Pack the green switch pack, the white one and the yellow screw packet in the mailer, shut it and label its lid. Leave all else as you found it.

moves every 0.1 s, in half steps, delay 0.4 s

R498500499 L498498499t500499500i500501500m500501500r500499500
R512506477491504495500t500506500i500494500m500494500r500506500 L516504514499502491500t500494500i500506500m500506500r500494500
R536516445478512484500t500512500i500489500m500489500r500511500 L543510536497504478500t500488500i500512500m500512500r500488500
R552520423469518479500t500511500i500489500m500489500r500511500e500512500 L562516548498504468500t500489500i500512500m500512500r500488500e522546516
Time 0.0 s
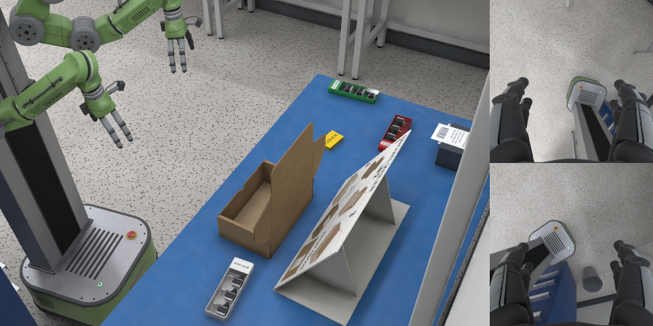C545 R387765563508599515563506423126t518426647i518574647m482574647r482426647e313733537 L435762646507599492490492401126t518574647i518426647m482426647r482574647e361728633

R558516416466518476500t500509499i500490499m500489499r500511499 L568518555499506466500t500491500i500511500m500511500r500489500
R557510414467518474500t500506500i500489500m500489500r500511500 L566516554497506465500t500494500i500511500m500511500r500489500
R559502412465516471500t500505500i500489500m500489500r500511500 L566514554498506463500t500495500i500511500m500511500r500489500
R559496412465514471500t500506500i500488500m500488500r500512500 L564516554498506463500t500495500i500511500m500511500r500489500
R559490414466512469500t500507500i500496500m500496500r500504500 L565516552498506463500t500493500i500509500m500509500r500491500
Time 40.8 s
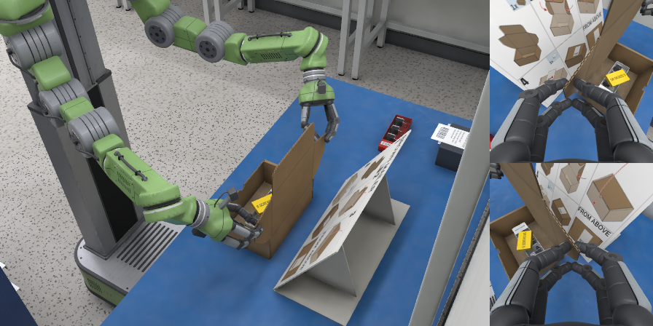C545 R492746447568569525535500406001t518494647i518511646m482506645r482495645e402707493 L539747522507569428401500490004t518509646i518489647m482495647r482508647e467719603

Lt500489495i500516493r500485493
R489496509 L489498507
R474498521 L472498514
R466500531500508500500 L458500517500490500500
R467500540500522500500e467554552 L451500513500478500500e474518508
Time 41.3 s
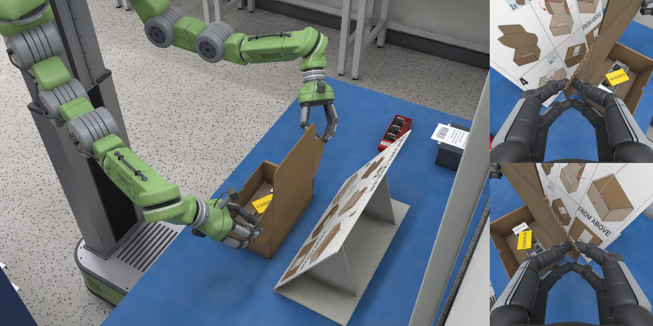C545 R492746447568569525535500406001t518494647i518511646m482506645r482495645e402707493 L539747522507569428400500490001t518507646i518491646m482496646r482507646e467719603

R474500546500532500500e482534534 L449500508500468500500e437546510
R479502550500534500500 L447502501499464497500e434550509
R484504552501532498500e468556569 L447506495498468499500e461526502
R490504554501530498500e486538535 L451504488500472500500e446524503
R497506552500526500500e479534556 L453506484500474500500e473512499
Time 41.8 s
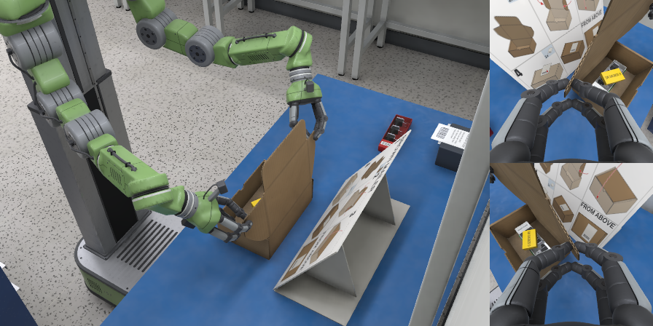C545 R484746454570570513518500402000t518496646i518511646m482506645r482495645e393716504 L528747525520570431404500473000t518505645i518491646m482496646r482507646e455727606

R502506551500522500500 L455504478498478499500
R503506552500516500500 L456506474498484499500
R508506551500512500500 L457508473500488500500
R504514544500508500500 L461514478502490501500
R495522534499506502500 L465524492502494501500
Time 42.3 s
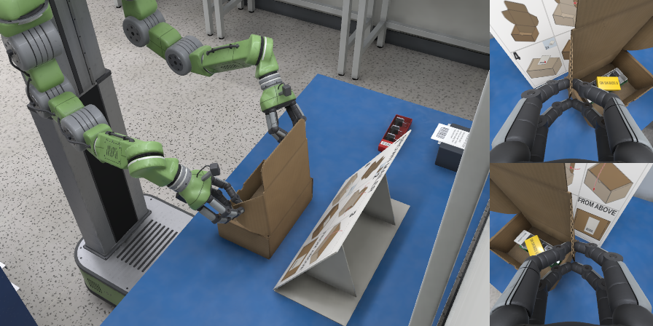C545 R482748467572569496494500400000t519496646i518510645m482506645r482495645e385727521 L517748521536569437413500451000t519506646i518492646m482496646r482507646e441734607

R483528526501504504500t499506497i500492497m500493497r500507497 L468530506503498503500
R476532521501500504500t500501500i500499500m500499500r500501500 L470534515503498503500
R478528516501500504500t500500499i500501500m500501500r500499500 L476528515503500503500
Rt500499500i500501500m500501500r500498500 L487516508
R497504503t500498499i500501499m500502499r500498499
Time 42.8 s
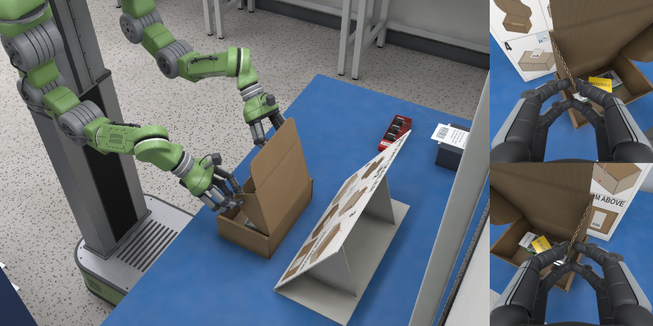C545 R481752475570570490486500401000t519494647i518511645m482506645r482494645e381731529 L509752519540570441417500444000t519507646i518491646m482496646r482507646e434737608

Rt500497500i500501500m500503500r500498500
Rt500490500i500509500m500509500r500491500
Rt499488500i500513501m500511501r500489501
R487496508i500514500
R465490522i500510500
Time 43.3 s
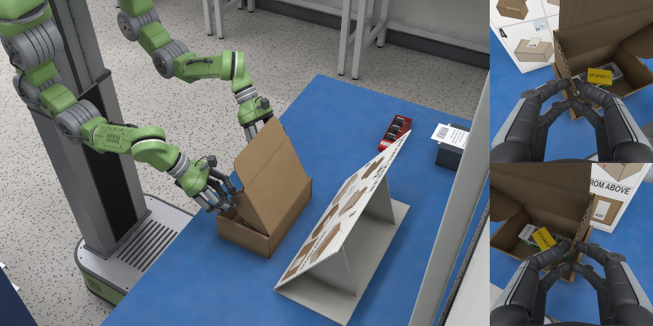C545 R478756477569572490486500401005t519492646i518514646m482508645r482492645e379732531 L507756521540571442418500443000t519507646i518491646m482496646r482507646e432739610

R456476523498494499500t500497501i500507500m500505501r500495501
R466458512493484496500t500498500i500499500
R482446496488476492500t500498500i500495500
R496440482486472491500i500492501m500501500r500499500
R504438476487468489500i500494500
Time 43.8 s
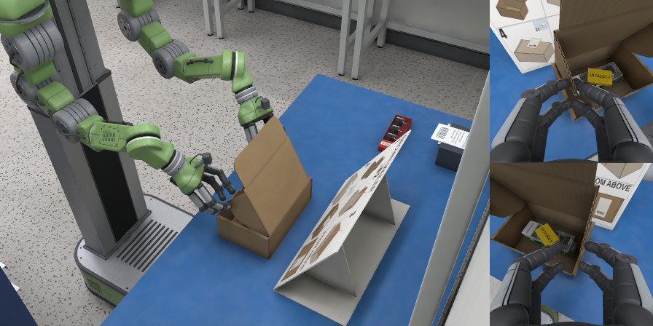C545 R473754480569572491487499401033t518480646i518530646m482519646r482481646e374732535 L507756521540571442417500444000t519507646i518491646m482496646r482507646e432739610

R506438475485468489500i500496500 Li501515494
R508440477485468489500
R508442482484468490500
R509446486484468490500
R510448491485470489500
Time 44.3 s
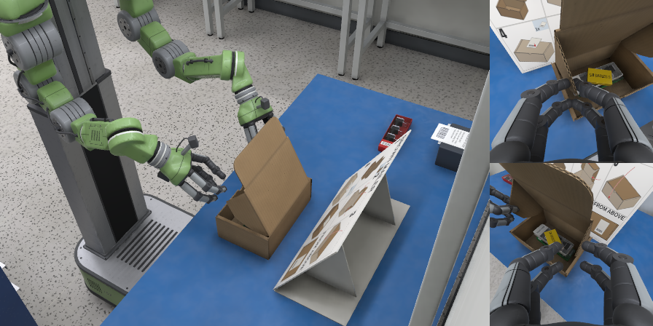C545 R472738476577564501513487402029t518478646i518523647m482522647r482478647e377728528 L507756521540571442417500444000t519507646i518491646m482496646r482507646e432739610

R511454498485470489500 Lt499489494i501515494
R511460504485468489500 Li501514494
R515466511484468490500 Li501515494
R516470520484468490500 Li501515494
R518478527486468491500 Li501515494
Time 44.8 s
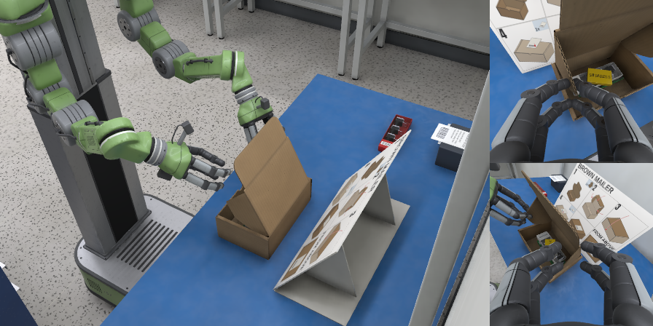C545 R475724473580558515538470412028t518478646i518522646m482522647r482478647e382722518 L507756521540571442417500444000t519507646i518491646m482496646r482507646e432739610

R519482532485468489500 Li501514494
R520484534485470489500 Li501514494
R520484534484470490500 Li502514494
R516486527490476492500 Li502514494
R506492513495488496500 Li502514494
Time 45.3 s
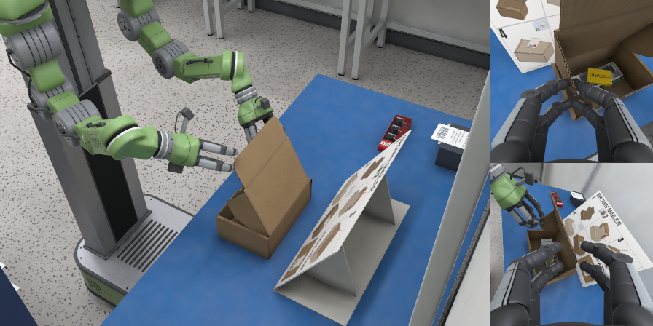C545 R480716480578554533560453435028t518478646i518522646m482522647r482478647e387717513 L507756521540571442418500443000t519507646i518491646m482496646r482507646e432739610

Li502514494
Li502514495
R497500501 Li502514494
Li502514494
Li502514494
